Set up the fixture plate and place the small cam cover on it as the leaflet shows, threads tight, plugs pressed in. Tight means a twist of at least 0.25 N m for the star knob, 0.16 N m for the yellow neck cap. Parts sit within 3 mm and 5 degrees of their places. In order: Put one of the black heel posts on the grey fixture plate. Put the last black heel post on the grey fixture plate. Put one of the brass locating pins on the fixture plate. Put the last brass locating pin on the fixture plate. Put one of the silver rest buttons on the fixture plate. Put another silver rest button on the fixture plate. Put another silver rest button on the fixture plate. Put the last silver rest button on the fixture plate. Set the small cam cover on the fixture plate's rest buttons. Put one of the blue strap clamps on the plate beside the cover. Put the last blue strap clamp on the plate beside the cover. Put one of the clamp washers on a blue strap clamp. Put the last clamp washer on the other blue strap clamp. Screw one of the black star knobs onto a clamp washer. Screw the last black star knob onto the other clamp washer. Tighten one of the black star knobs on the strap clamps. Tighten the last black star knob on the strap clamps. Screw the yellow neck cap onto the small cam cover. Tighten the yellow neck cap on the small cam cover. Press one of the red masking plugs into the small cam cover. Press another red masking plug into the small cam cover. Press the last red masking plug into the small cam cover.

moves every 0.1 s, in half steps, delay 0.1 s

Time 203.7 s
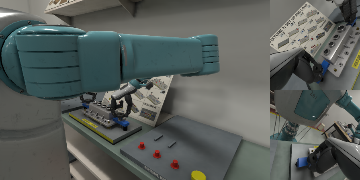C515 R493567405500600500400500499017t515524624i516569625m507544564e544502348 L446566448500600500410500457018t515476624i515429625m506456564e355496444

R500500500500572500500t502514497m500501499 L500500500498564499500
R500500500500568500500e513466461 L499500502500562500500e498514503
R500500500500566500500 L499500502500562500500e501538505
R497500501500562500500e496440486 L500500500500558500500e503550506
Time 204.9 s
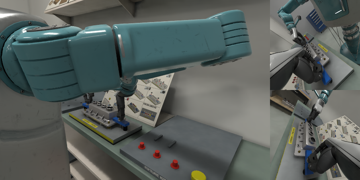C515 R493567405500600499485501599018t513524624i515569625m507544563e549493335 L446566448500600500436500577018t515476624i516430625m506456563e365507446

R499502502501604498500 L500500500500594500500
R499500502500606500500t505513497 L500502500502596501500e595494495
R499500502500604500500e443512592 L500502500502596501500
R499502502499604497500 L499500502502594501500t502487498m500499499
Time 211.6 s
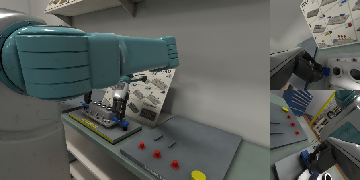C515 R493567405500600499469499405018t515524624i515570626m507544571e526502370 L446566448500600500503500400017t515476624i515431625m507457571e380501447

R500500500503572499500t501511498m500500497e541500466 L500500500500566500500m500500497e436488500
R502500501500596500500m500500497 L500500500500588500500m500500497
R502500501500604500500m500500497e559496437 L500500500498594499500
R502500501500606500500 L498500499498596499500m500500497
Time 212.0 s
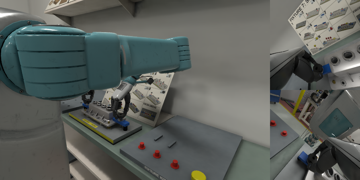C515 R493567405500600500425500433018t515523624i515570625m507544568e533502363 L446566448500600500455500411017t516476624i515431626m507457567e369499446

R500500500499604502500i502486497m500500497e556490424 L498500499500596500500e430488485
R500500500501596503500 L500502500500588500500t500487497m500500497
R500500500501586503500i501487497m500500497 L498502499498578499500e475476490
R500500500499580502500e527476444 L498502499498572499500
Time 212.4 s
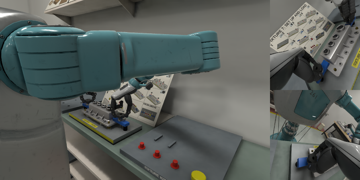C515 R493567406501600500400501500019t514523624i516569625m507544565e544500348 L446566448499600501409500458017t516475624i515430626m507456564e355497444

R500500500499574502500t503513497m500501498 L500502500498566499500m500499499
R500500500500570500500 L499500502500564500500e505514503
R501502498500568500500 L500500500500562500500e501544505
R498500499502558501500 L500500500498554499500e501554505
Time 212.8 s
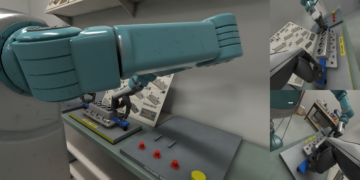C515 R493567406501600500415501552019t515523624i515569625m507545562e548494339 L446566448500600500400500506017t516475624i515430626m507456563e354495443

R498500499502548501500e483436502 L500500500500544500500
R498500499500542500500 L500500500500540500500e518528506
R499502497498540499500e480456511 L500502500500538500500
R498502496497542501500e508510491 L500502500500540500500
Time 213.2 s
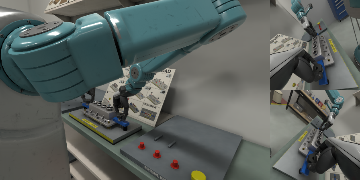C515 R493567406501600500438500578019t515523624i515569625m507545562e545480338 L446566448501600499407501538017t516475624i515431626m507456563e356503444

R498502496497556501500e531568479 L500500500502554501500
R498502499500572500500 L500500500502566501500
R500502500501584498500e515578506 L500502500500576500500e567512508
R500502500501596498500 L498502499500586500500
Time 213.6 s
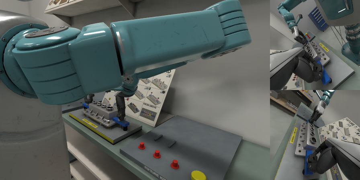C515 R493567405500600499478501598019t513523624i514569625m507545562e548489336 L446566448500600500431501573017t516475624i515431626m507456563e363508446

R500502500500602500500e476534565 L500502500502592501500
R497502501500604500500 L500502500502594501500
R497502501501604498500e446510594 L500502500502596501500e593490491
R497502501499604497500e434506594 L500502500502596501500
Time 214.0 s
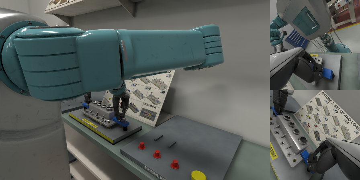C515 R493567405499600500550500586019t514523624i514569625m507545562e545497347 L446566448501600499493501600017t516476624i515431626m507456563e381509447

R497502501498604499500e430506585 L500502500502594501500
R497502501498604499500e430486573 L499502502502594501500
R497502501498604499500e426466564 L500502500502596501500e554482483
R497500501498606499500e436480551 L500502500502596501500e542468483
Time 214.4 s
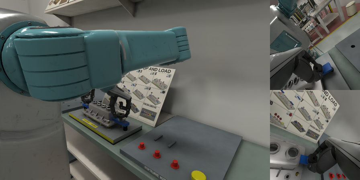C515 R493567405499600500596501528019t514523624i514569625m507545562e531497364 L446566448500600499559501581017t516476624i515431626m507456563e398507443

R497500501498586499500 L499502502502578501500
R497500501498544499500 L499502502502542501500
hold
hold
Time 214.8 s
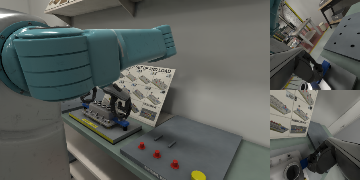C515 R493567405500600501598500479019t514523624i514569625m507545562e523495371 L446566448500600499588501547017t516476625i515431626m507456563e404503441

R498502503499502502500t503510499i502489498 L499502502503502499500t499489497i502511497
R498500503499504502500t501504499i501496499 Lt499496499i500504499
Rt500499500i500501500 L499502502500502500500t500501500i500499500
R499502502498502499500i500501500 Li500499500
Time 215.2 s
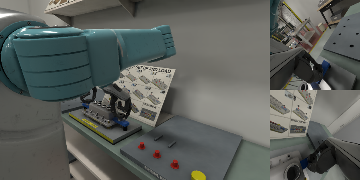C515 R493567405500600501597500478020t513523624i515570625m507545562e523495371 L446566448500600500589500546019t516477624i515431625m507456563e404503441

Rt501498500i500501500 Lt500501500i500498500
R498500499498492499500t501497500i500502500 L500500500500494500500t500502500i500498500
R498500499499456502500t501494500i500506500m500500501 L500500500500460500500t500505500i500495500m500500501
R500500500499420502500m500499505e526474476 L500500500500424500500t500507500i500494500m500501506e479508509
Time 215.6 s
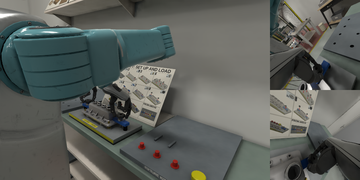C515 R493567406500600500599500484024t514520624i514573626m507545562e522495372 L446566448500600500586500550022t516479624i515428626m507456563e404503441

R500500500500402500500t501497501m500498507 L500500500500408500500t500504500
R500500500500398500500i501501500m500498508e542470455 L500500500500406500500m500500506
R500500500500396500500m500500506 L500500500500406500500m500500506
R498498499500396500500m500501504 L500500500500406500500e426500517
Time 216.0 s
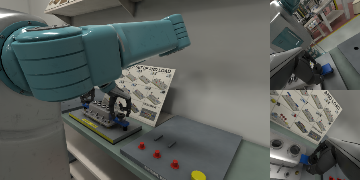C515 R493567406500600500579500561029t515516625i515578626m507543572e532488361 L446567448500600500528500596029t516484624i515423626m507456571e394505445

R499500497499398502500e559484421 L500500500498406499500
R501500498499398502500 L499498502499404497500
R500500500501398503500m499500501 L497498501501404498500m500500501
R500500500501400503500e528480431 L498502499500406500500
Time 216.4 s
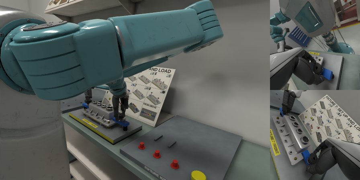C515 R493567405501600499514501599030t515516625i515578626m506544574e544486344 L446567448500600500458500591029t516484624i515423626m507457574e375504447

R502500501499404502500m500500501 L500500500498412499500e420484495
R500500500499410502500 L500500500499418497500
R502498501501430503500 L500498500501436498500
R504496505502458501500e462446522 L498500499501460498500
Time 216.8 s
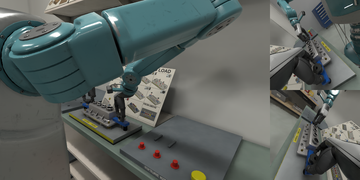C515 R493567405501600499456501590030t515516625i515578626m506544574e543478340 L446567448500600500417500555029t516484624i515423626m507457574e362502446

R504498505502474501500e484484512 L498500499500476500500
R502500504500478500500e512518495 L501500498498480499500
R501500503500478500500 L501500498500480500500
R498500499500476500500 L500500500500480500500
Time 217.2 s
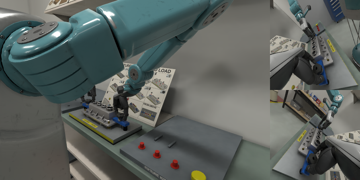C515 R493567406500600500436500577030t515516625i515578626m506544574e542476341 L446566448500600500407500536029t516484624i515423626m507457574e357499445

R500500500500476500500 L500500500500480500500e495482497
R500500500500476500500 L500500500500478500500
R500500500500476500500e519550490 L500500500500478500500
R500502500500466500500e518566492 L499500502500468500500e498470496
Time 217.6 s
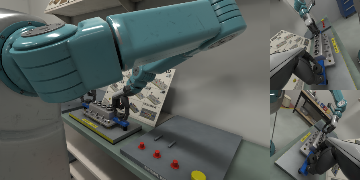C515 R493567406500600500425500566030t515516625i515578626m506544574e546484338 L446566448500600500403500522029t516484624i515423626m507457574e356496444

R501502498500452500500 L499500502502454501500
R501500498500442500500 L500500500500448500500e500464496
R500500500500436500500e497522517 L500502496498444499500e489504498
R499500502500430500500e485534542 L498502499500436500500e484542500
